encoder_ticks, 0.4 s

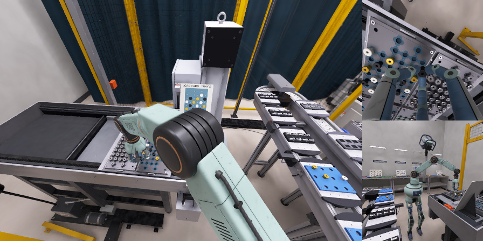R joints -44 44 74 -5 58 -36, 430 428 32, 0 0 -100, 13 99 0, 13, tips 0 -14 145, 11 7 145, -14 7 145. Torso joints 302. Base. Camera 54 211 626, 75 1 -66, 2 -100 0
1544,2550,2886,1995,2708,1640,13,0,-14,145,11,7,145,-14,7,145,302,0,0,2048

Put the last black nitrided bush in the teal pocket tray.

1545,2568,2893,1994,2683,1641,0,-1,-2,139,-4,-1,136,4,-3,135,302,0,0,2048
